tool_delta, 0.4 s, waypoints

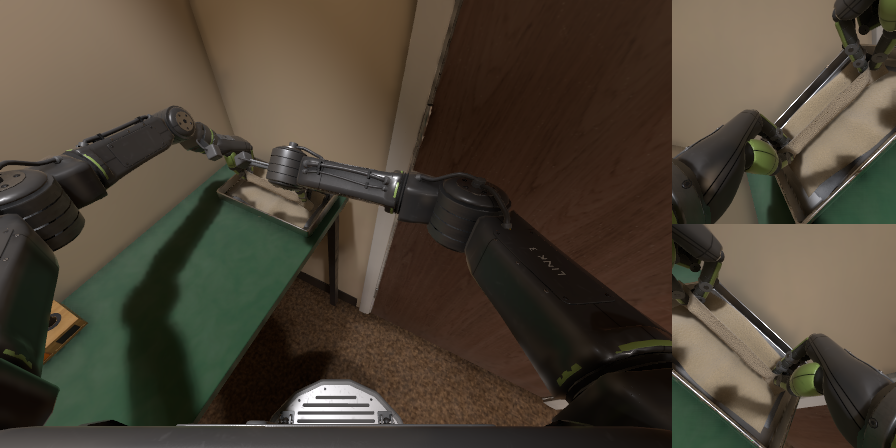R -78 500 481, -5 100 6, 27 -5 96, 0, tips 16 41 125, 24 51 126, 8 49 126, -10 43 56, -22 42 51. L -248 504 568, 1 100 2, -67 3 -74, 0, tips 15 -41 124, 25 -50 126, 6 -52 125, -10 -43 56, -22 -42 51. Base. Head 0 52. Camera 553, 0 79 61, 100 0 0

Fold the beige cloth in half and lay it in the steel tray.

R501496502498500500500t500515494i498494498m498493497r500500500l501499501 L501504500502500500501t501489495i497507497m499506497r500500500l500500500 B500500500 E499500
